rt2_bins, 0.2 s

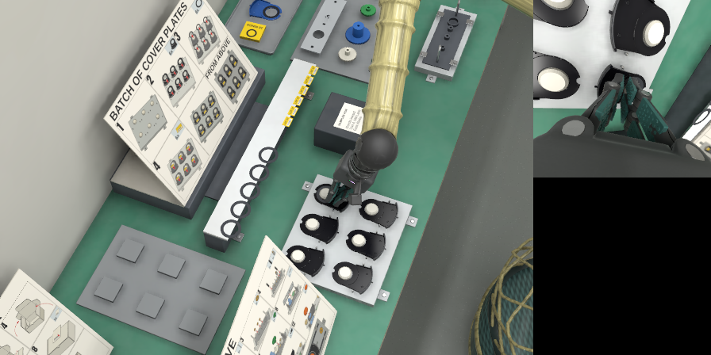R 698 -117 38, 31 -13 -94, 85 -39 34, 8. Base. Camera 828 912 1716, 2 -54 -84, -100 3 -4

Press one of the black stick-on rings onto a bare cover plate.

0 130 127 131 128 128 128 235 128 128 128
